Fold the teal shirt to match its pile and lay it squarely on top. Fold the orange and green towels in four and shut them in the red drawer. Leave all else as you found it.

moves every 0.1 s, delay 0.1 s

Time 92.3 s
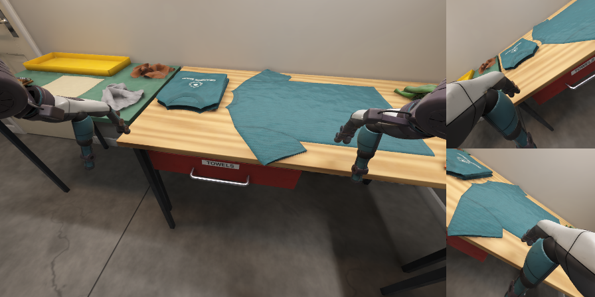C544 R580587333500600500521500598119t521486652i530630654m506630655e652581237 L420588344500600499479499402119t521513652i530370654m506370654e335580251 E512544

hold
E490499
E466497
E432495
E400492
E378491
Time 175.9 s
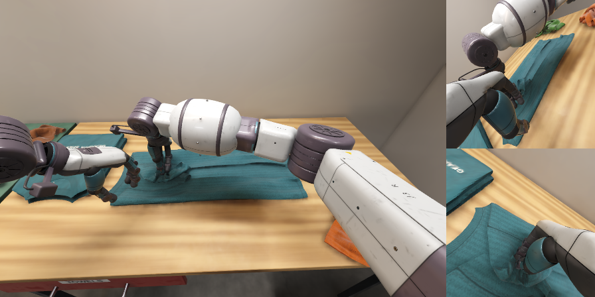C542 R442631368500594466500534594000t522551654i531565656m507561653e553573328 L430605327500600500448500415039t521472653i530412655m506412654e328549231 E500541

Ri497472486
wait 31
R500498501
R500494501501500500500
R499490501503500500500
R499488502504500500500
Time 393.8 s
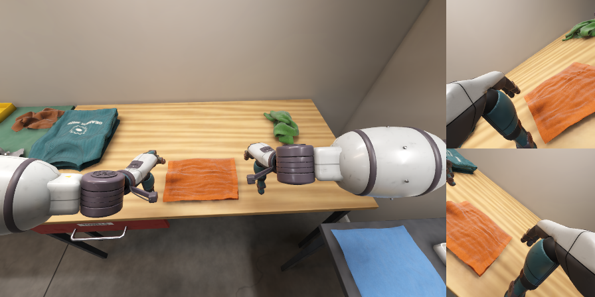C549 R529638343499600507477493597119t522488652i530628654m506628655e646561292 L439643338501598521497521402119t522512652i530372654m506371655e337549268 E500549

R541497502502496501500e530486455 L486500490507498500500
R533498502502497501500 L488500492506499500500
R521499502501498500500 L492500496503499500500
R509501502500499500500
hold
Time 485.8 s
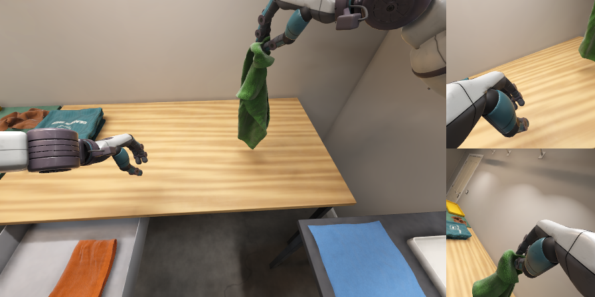C549 R527545378465585540443447563002t524551652i530574655m506571654e652557286 L428628341528596499508497400030t522467653i530417654m506416654e332524252 E500549

R496487500500492500500 L496500494499496484500
R496487500500493500500 L498500495501496484500
R495486498500493500500 L499499495501496484500
R494487497499492500500 L499499495501496483500
R494487498499492500500e495494508 L500499497501496483500
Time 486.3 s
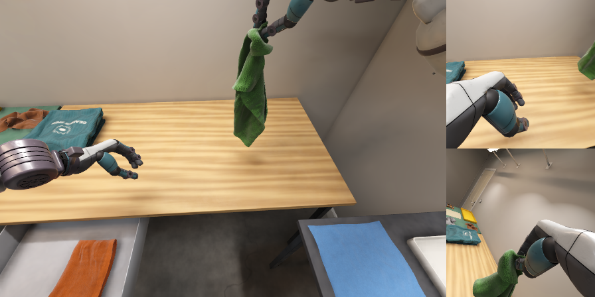C549 R524537377460585534435447554001t523551652i525574655m506570653e649555289 L426627338555583501514492401030t522467653i530417654m506416654e327545229 E500549

R496488500500493500500 L502499500503497484500
R496488500500494500500 L506498502504497484500
R496489499500494500500 L509498502504497484500
R496488498500494500500 L510497503505497484500
R496488499500494500500 L512497503505497483500
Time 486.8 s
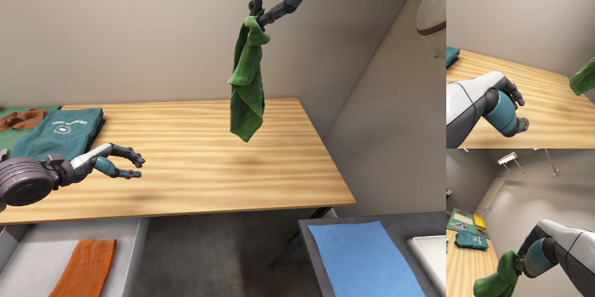C549 R521531376456585528428448545001t524551652i525574655m506570653e646553294 L429625338577563509518492402030t522467653i530417654m506416654e328559217 E500549

R495489499500493501500 L514496503505497483500
R495489499500493501500 L513496504505496484500
R496489499500494500500 L513496505505496484500
R496488498500494500500 L513496506506496484500
R496489498500494500500 L514495507506497484500
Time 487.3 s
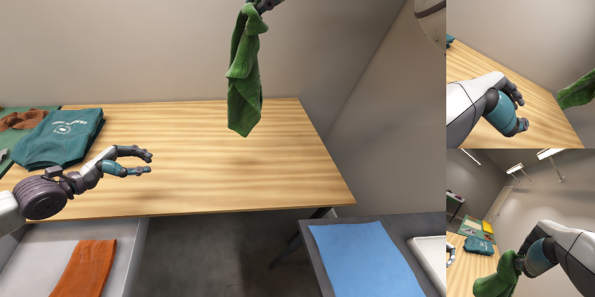C549 R518525375453585523423447537001t524551652i525574655m506570653e642553298 L437622340591536519522495403030t522467653i530417654m506416654e330572214 E500549

R496490499500494500500 L515495507506497484500
R496489500500493500500 L515494509506496485500
R495490499500493500500 L516494509506496485500
R496488498500494500500e492495509 L517493509506496484500
R496488498500494500500e492493508 L518493509506496484500
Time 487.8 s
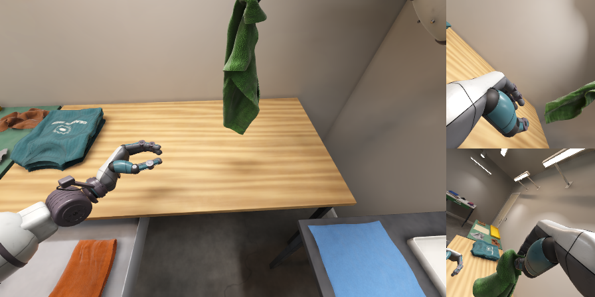C549 R516519374450585517419447527001t525551652i525574655m506569653e637552304 L445618345596507527527499404030t522467653i530417654m506416654e337592214 E500549

R496489499500494500500 L518494508506496485500
R495489499500494500500 L519493509506495485500
R495489499500494500500 L520494510505495484500
R495489499500493500500 L520493511505496484500
R496488499500493500500 L520493510505496485500
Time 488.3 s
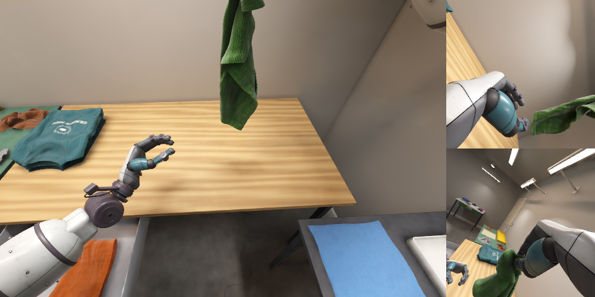C549 R513513373449585512417448518001t525551652i525574655m506569653e632550309 L455613351591476534535501406030t522467653i530417654m506416654e353617215 E500549

R496491499499495500500 L516494509505496488500
R497493499499497500500 L513496506503497491500
R499496499500498500500 L506497503
hold
hold
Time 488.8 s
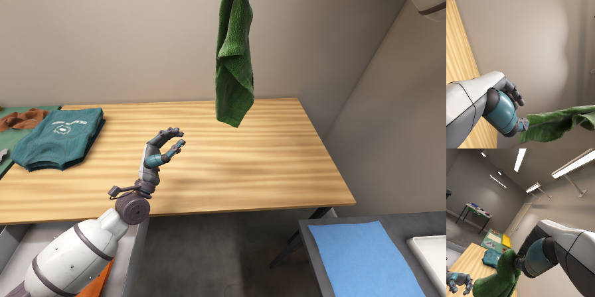C549 R512509373448585507415448511000t525551652i525574655m506569653e627548313 L463609355583457536540500408030t522467653i530417654m506416654e367632218 E500549

hold
hold
L501500500
hold
L500500500
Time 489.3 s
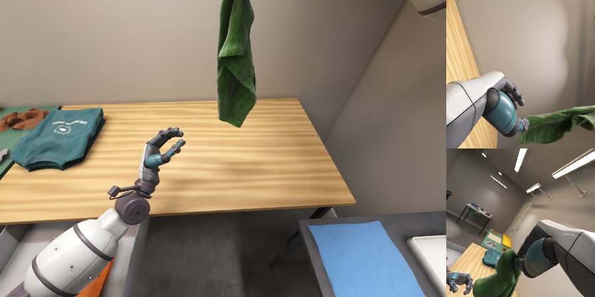C549 R512509373448585507415448511000t525551652i525574655m506569653e628548313 L463609355583457536540500408030t522467653i530417654m506416654e367632218 E500549

hold
hold
hold
hold
hold
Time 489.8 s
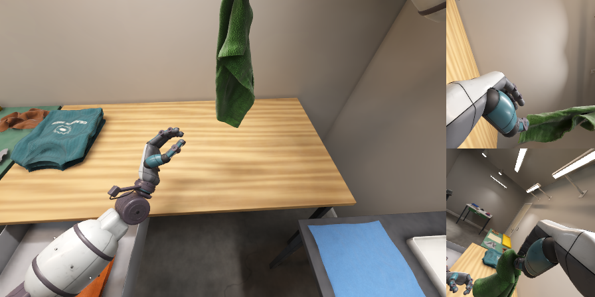C549 R512509373448585507415448511000t525551652i525574655m506569653e628548313 L463609355583457536540500408030t522467653i530417654m506416654e367632218 E500549

hold
hold
hold
hold
hold
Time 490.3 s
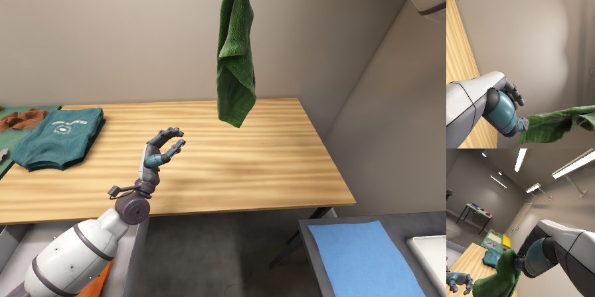C549 R512509373448585507415448511000t525551652i525574655m506569653e628548313 L463609355583457536540500408030t522467653i530417654m506416654e367632218 E500549

hold
hold
hold
hold
hold
L504502504501501499500
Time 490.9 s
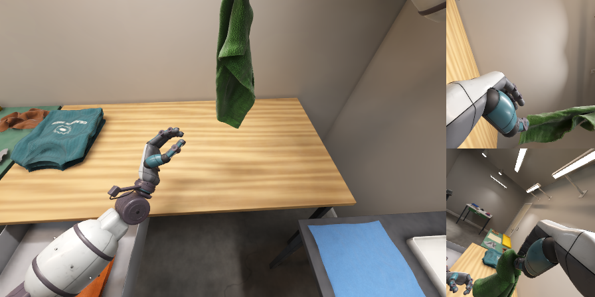C549 R512509373448585507415448511000t525551652i525574655m506569653e628548313 L463609355583457536540500408030t522467653i530417654m506416654e367632218 E500549

L509503509501503499500
R500500501 L515504515500505500500
L518506518500507500500
L521506518500508500500
L521505518500508500500
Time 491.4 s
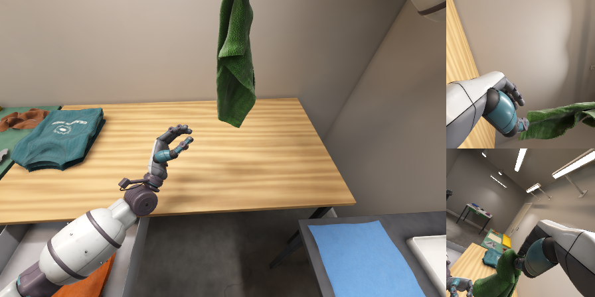C549 R512509373448585507415448511000t525551652i525574655m506569653e627548313 L470611361585455529532500405030t522467653i530417654m506416654e367631229 E500549

L522505516500507500500
L522504515500507500500
L523502514500507499500
L523501513500507499500
L525501512500507499500
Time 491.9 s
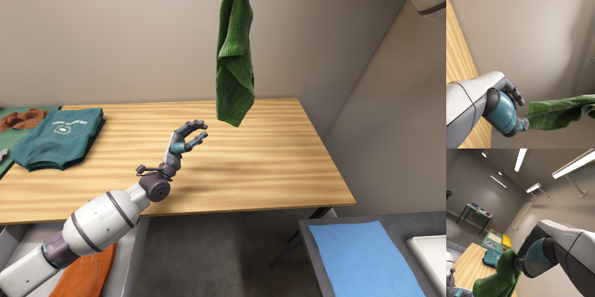C549 R512509373448585507415448511000t525551652i525574655m506569653e627548313 L482613368587454517519501402030t522467653i530417654m506416654e368628248 E500549

L526500511500506499500
L526500510500506498500
L526501508500505498500
L526499506500504498500
L526497504500502498500
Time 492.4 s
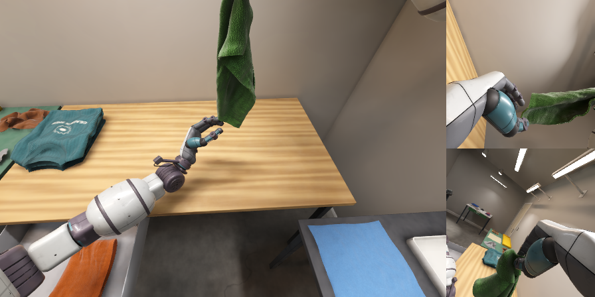C549 R512509373448585507415448511000t525551652i525574655m506569653e627548313 L496613373586450507508501400030t522467653i530417654m506416654e375628262 E500549

L524491503
L523488502500500499500
L519487501500500499500
L514490500500500499500
L507495500
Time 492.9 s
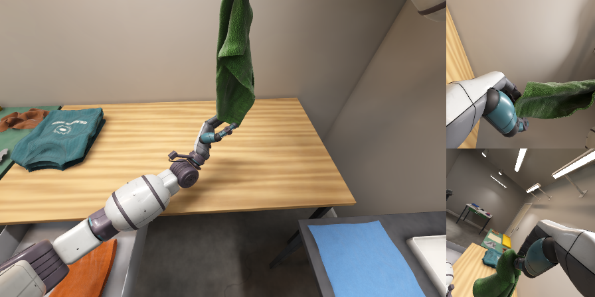C549 R512509373448585507415448511000t525551652i525574655m506569653e627548313 L508608374585448505507501400030t522467653i530417654m506416654e384633267 E500549

hold
hold
hold
hold
hold
hold
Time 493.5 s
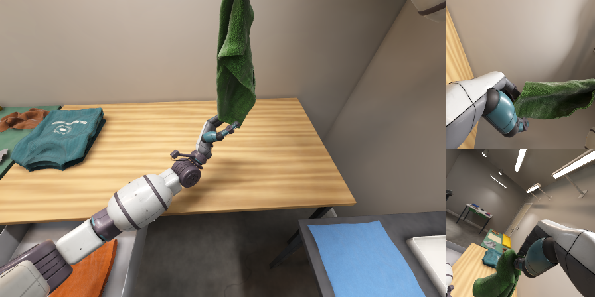C549 R512509373448585507415448511000t525551652i525574655m506569653e627548313 L509607374585448505507501400030t522467653i530417654m506416654e386634267 E500549

hold
hold
Lt500499500i500501500m500502500
Lt500495500i500504500m500505500
Lm500505500
Li500504500m500505500
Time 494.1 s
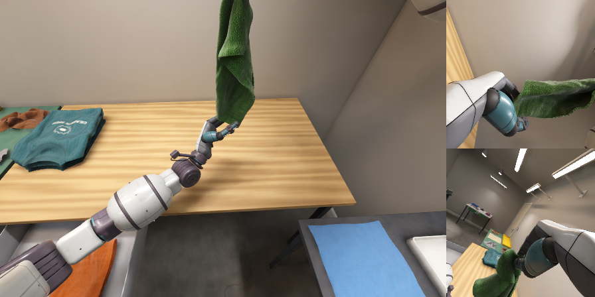C549 R512509373448585507415448511000t525551652i525574655m506569653e627548313 L509607374585448505507501400025t522465653i530419654m506420655e386634267 E500549

Lt500497500i500504500m500505500
Lt500497500i500504500m500505500
Lt500497500i500504500m500505500
Lt500496500i500504500m500505500
Li500504500m500505500
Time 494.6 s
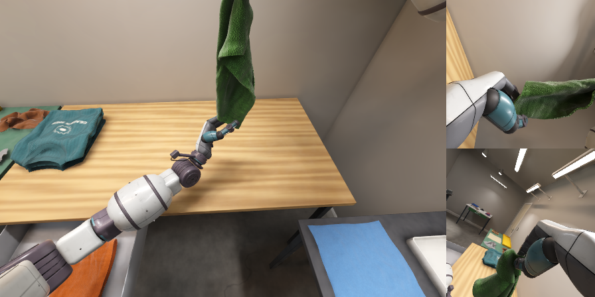C549 R512509373448585507415448511000t525551652i525574655m506569653e627548313 L509607374585448505507501400014t522460653i530425654m506427655e386634267 E500549

Lt499496500i500504500m500505500
Lt499496500i500505500m500505500
Lt500496500i500505500m500505500
Lt500496500i500505500m500506500
Lt500496500i500505500m500506500
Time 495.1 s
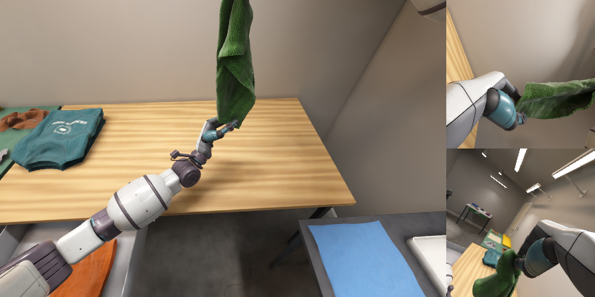C549 R512509373448585507415448511000t525551652i525574655m506569653e627548313 L509607374585448505507501400001t521454653i530431655m506435655e386634267 E500549

Lt500495500i500505500
Lt500494499i500506499
Lt501491498i499506498m500504498
Lt502476492i499515494m501509495
Lt504463484i498524489m502513492
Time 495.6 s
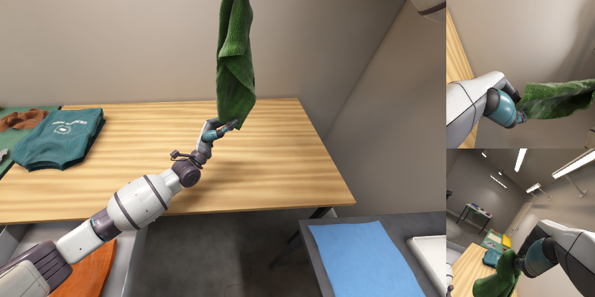C549 R512509373448585507415448511000t525551652i525574655m506569653e627548313 L509607374585448505507501400000t521454654i530434655m505438656e386634267 E500549

Lt505459481i498527487m502514492
hold
hold
Lt504461481
hold
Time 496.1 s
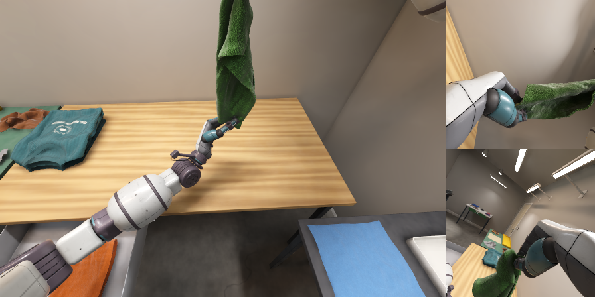C549 R512509373448585507415448511000t525551652i525574655m506569653e627548313 L509607374585448505507501400000t523452654i532436655m511437656e386634267 E500549

hold
hold
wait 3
R507500500499501502500 L497497500500501503500
R516501500497502503500 L494494500500502506500
R526502500496504504500 L492491500500503511500
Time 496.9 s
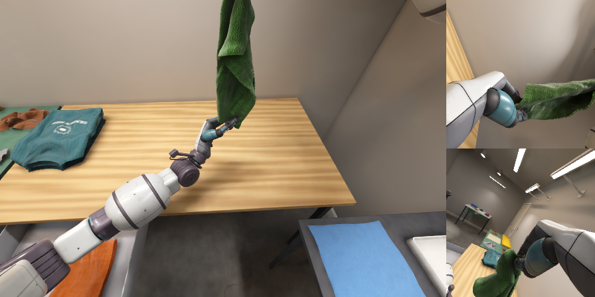C549 R514509373447584507416447513000t525551652i525574655m506569653e628548312 L508606374586450505506501400000t523452654i532436655m511437656e385633267 E500549

R532505500494505505500e522509479 L491488499500504514500
R534506500493505506500e524510476 L490485500500504515500
R533508500493505506500 L490484500500504515500
R532510501494505505500 L490485500500504516500
R531510501494505505500 L489483501500504516500
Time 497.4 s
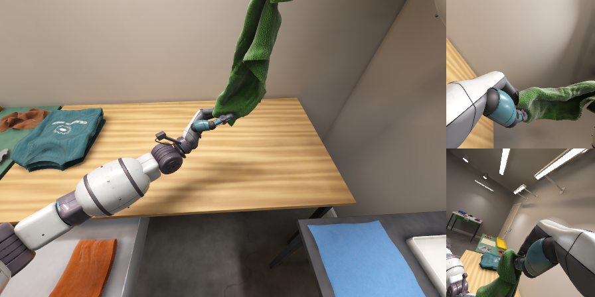C549 R530512373440580503424441526001t525551652i525574655m506569653e639554302 L504601374596473499499501400000t523452654i532436655m511437656e370618272 E500549

R529512500493505506500 L490483501500504515500
R528513500493506506500 L490483500501504515500
R527513500493506506500e519507474 L491483500501504515500
R526512500493505506500 L492483500501503515500
R524514500493505505500 L492484500501502514500
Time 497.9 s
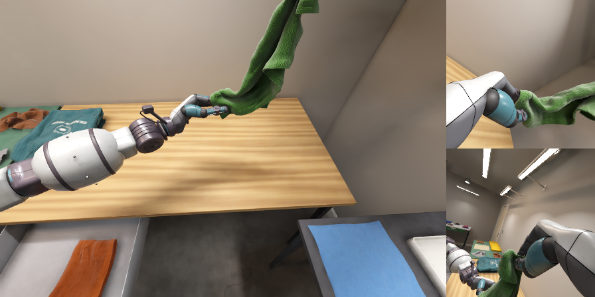C549 R545518372432573500434438541001t524551652i525574655m506569653e649560289 L499593374600500492492501400000t523452654i532436655m511437656e355590281 E500549

R522514500494505505500 L493483500502502513500
R521515500494505505500 L493484500502501512500
R521517500494505505500 L494485500502501512500
R520517500495505505500 L495485499502501511500
R519517500495505505500 L494485500502501511500
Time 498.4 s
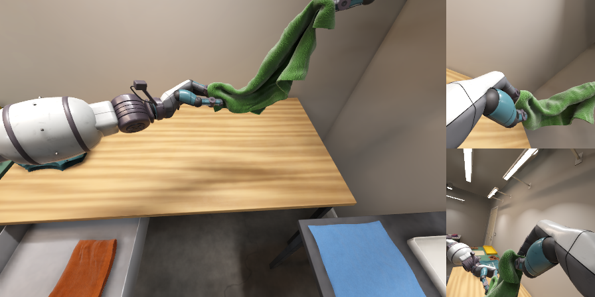C549 R556525372425566499444437554001t524551652i525574655m506570653e656564276 L495585374597522491490502401000t523452654i532436655m511437656e349563286 E500549

R518518500495504504500e510502478 L495486499501501511500
R517518500495504504500 L496485500501501510500
R516519500495504504500 L496486499502501510500e503449504
R515521500494505505500 L496486499502501511500e505448503
R515521500494505505500 L497484500501501511500e507446502
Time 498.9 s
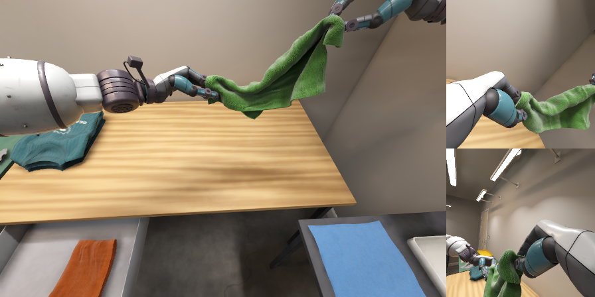C549 R565535372420560499454439564001t524551652i525574655m506570653e661566264 L491579374591539491489503401000t523451654i532436655m511437656e348538288 E500549

R514522500494505505500 L498482499501502512500e510444501
R512526500494505505500 L498482499502502513500e513443500
R510528500494505505500e505507479 L498480499502501514500
R507530500492506506500e502516482 L498479499503499515500e509463496
R503532500491507507500e499523482 L500476499504498515500e503483495
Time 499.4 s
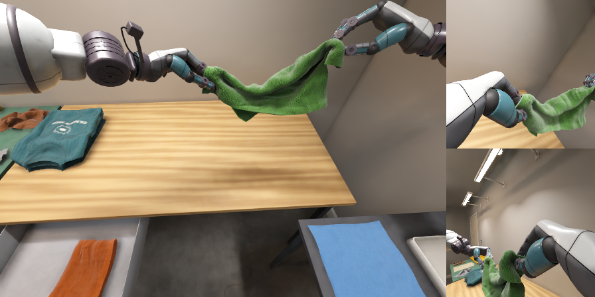C549 R571548373414552501466443575001t523551651i525574655m506570653e664568253 L489570374580559491486503401000t523451654i532436655m511437656e352510288 E500549

R499535499491508508500e497528482 L499478499505497514500e500494497
R497535499491509508500e495530481 L499474499506495513500e502490497
R495540499490508509500e494530482 L500476498506494513500
R495539499490508509500e496522483 L502473498507494513500
R493541499490508508500e498515483 L502475498506494514500
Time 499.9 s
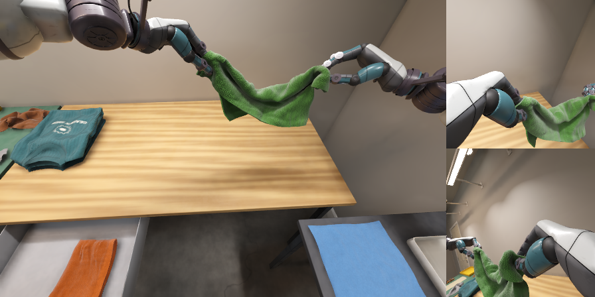C549 R570567372408538506486453587001t523551651i525574655m506570653e663582244 L488558374563577504493511401000t523452654i532436655m511437656e354503286 E500549

R492541499490509508500e497513484 L501475498506494514500
R490539499491509508500e494519485 L501474498507494513500
R489539498490508508500e493521487 L502478498506494513500
R488536498490508508500e495516490 L502480499506494513500e517480505
R487532499492508508500e497508492 L503478499507495513500e515486507
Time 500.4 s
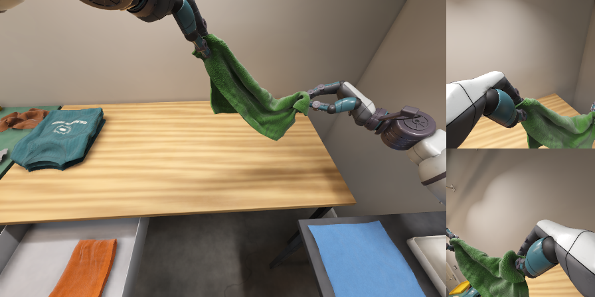C549 R565587372404526514506470595001t522551651i525575655m506571653e660592236 L488545374542589519500521402000t523452654i532436655m511437656e361488285 E500549

R483533499492507507500e497506496 L505481499507496513500e517485507
R479529499492507506500 L506481499507496512500
R475530498492507506500 L507483498507496512500e521481507
R472529498492507507500 L508483498507496512500e520488511
R468527499492507507500 L510483499507496512500e523485511
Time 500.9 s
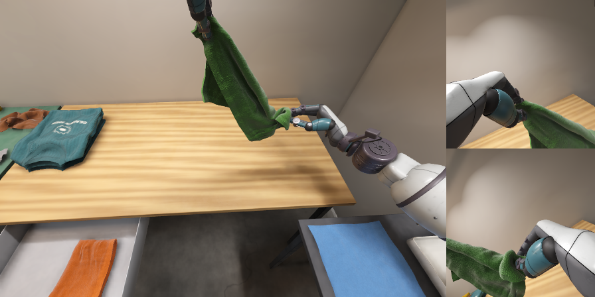C549 R554604371404516524522486597001t522552651i525575655m506571653e657597235 L490535374519592534501534406000t523452654i532436655m511437655e370479289 E500549

R466525499492507506500 L510485499507496512500
R471520498493506505500 L509487499506497510500
R479516498495504503500 L506492499504498507500e516492506
R488508499497502501500 L503495499502499504500e507500506
hold
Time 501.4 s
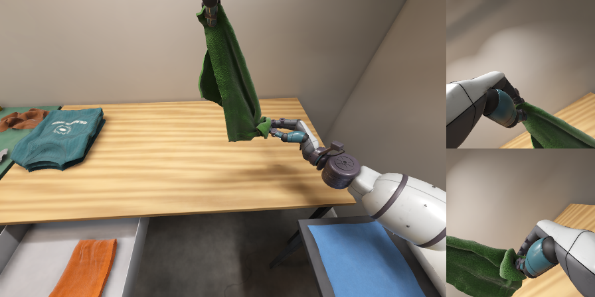C549 R540614371406510532532499595001t521552651i525575655m506571654e655599243 L493529373501590543500543410000t523452654i532436655m511437655e381472293 E500549

hold
R500502499
hold
hold
R494503501499500498500
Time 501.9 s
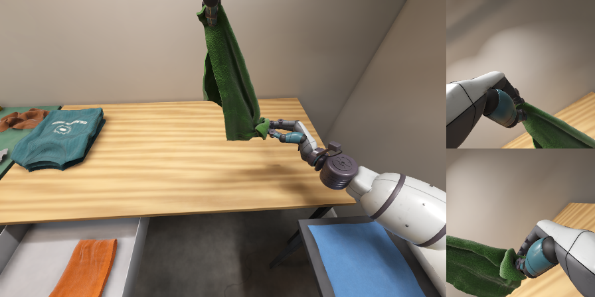C549 R539615371406510532532500595001t521552651i525575655m506571654e655598244 L493529374501590543500543410000t523452654i532436655m511437655e382472294 E500549

R486506501499500497500
R478509502498500494500
R472513501497500492500
R470513502497501491500
R470515501496500491500
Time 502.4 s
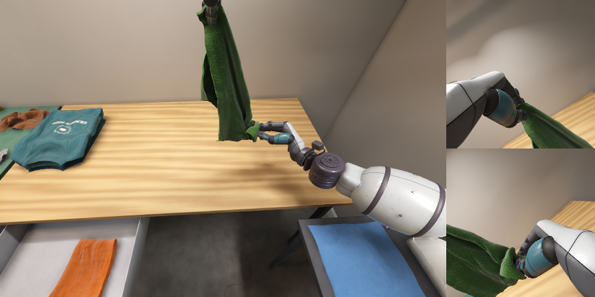C549 R529619372407519531532500595001t521552651i525575655m506571654e655593254 L493529374501590543500543410000t523452654i532436655m511437655e382472294 E500549

R476512501497500492500
R483508500498500494500e495491522
R491505499e498493514
hold
R501501500499500499500
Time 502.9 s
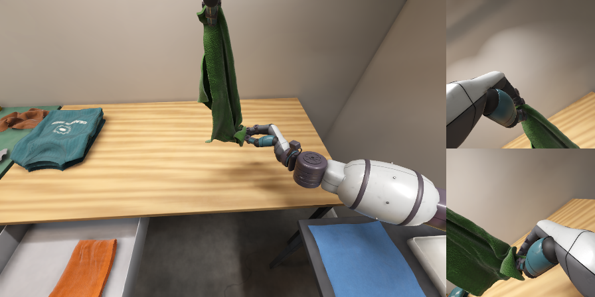C549 R519624372409529531532500595001t521552651i525575655m506571654e652589266 L493529373501590543500543410000t523452654i532436655m511437655e382472293 E500549

hold
hold
hold
R502501500500500500500t504527487i504476490m501491495
R503501500t502509496i503489495m500500498e502496500
